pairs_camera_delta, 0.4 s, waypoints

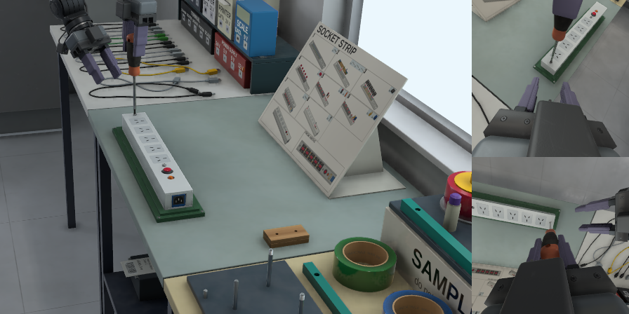R -238 -254 1753, -11 91 41, -66 -37 65, 32. L -317 -202 1848, 50 86 -9, -65 31 -69, 46. Base. Camera 786, 5 -90 -44

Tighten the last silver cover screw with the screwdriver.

R: position x=-1 y=+4 z=+1 rotation rx=-3.2 ry=+49.5 rz=+24.5 grip=-31 | L: position x=+0 y=+0 z=+0 | base forward=+0 left=+0 turn_left=+0.0
